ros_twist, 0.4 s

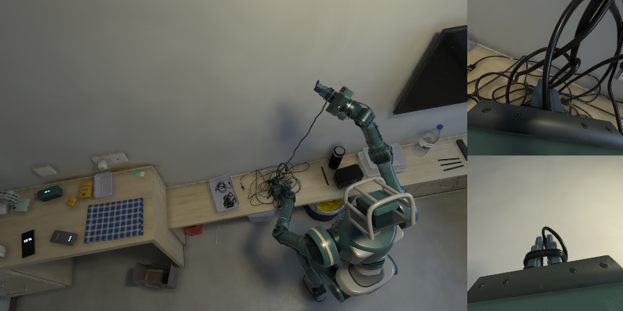R 508 48 1061, 84 49 23, -12 -26 96, 9. L 626 121 83, 91 1 -41, 1 -100 0, 7. Base. Camera -151 631 1998, 48 -15 -86, -40 -91 -7

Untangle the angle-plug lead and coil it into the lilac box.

right_twist: {linear: {x: -0.001, y: 0.000, z: 0.018}, angular: {x: 0.00, y: 0.00, z: 0.00}}
right_gripper: {position: 0.000}
left_twist: {linear: {x: 0.000, y: 0.000, z: -0.001}, angular: {x: 0.00, y: 0.00, z: 0.00}}
left_gripper: {position: 0.000}
cmd_vel: {linear: {x: 0.000, y: 0.000}, angular: {z: 0.000}}
